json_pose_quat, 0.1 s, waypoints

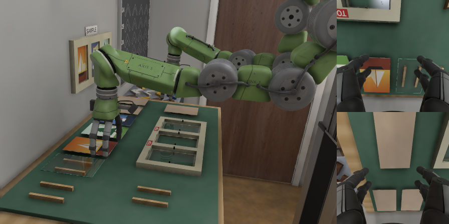R 522 -369 96, 7 0 -100, 0 100 0, 106, tips 18 -61 147, 18 61 147, -18 61 147, -18 -61 147. L 631 150 73, 0 0 -100, -1 100 0, 107, tips 18 62 147, 18 -61 147, -18 -61 146, -18 61 146. Base. Camera 352 924 489, 12 -93 -35, -99 -15 7
{"right": {"position": [0.522, -0.369, 0.096], "rotation": [0.034, 0.000, 0.999, 0.001], "gripper": 0.106, "thumb": [0.018, -0.061, 0.147], "index": [0.018, 0.061, 0.147], "middle": [-0.018, 0.061, 0.147], "ring": [-0.018, -0.061, 0.147]}, "left": {"position": [0.631, 0.150, 0.073], "rotation": [0.001, -0.004, 1.000, 0.000], "gripper": 0.107, "thumb": [0.018, 0.062, 0.147], "index": [0.018, -0.061, 0.147], "middle": [-0.018, -0.061, 0.146], "ring": [-0.018, 0.061, 0.146]}, "base": [0.000, 0.000, 0.000]}

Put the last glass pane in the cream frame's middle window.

{"right": {"position": [0.522, -0.370, 0.096]}, "left": {"position": [0.658, 0.201, 0.069], "rotation": [0.003, -0.004, 1.000, 0.002], "gripper": 0.106, "thumb": [0.018, 0.061, 0.147], "ring": [-0.018, 0.060, 0.146]}, "base": [0.001, 0.000, 0.000]}
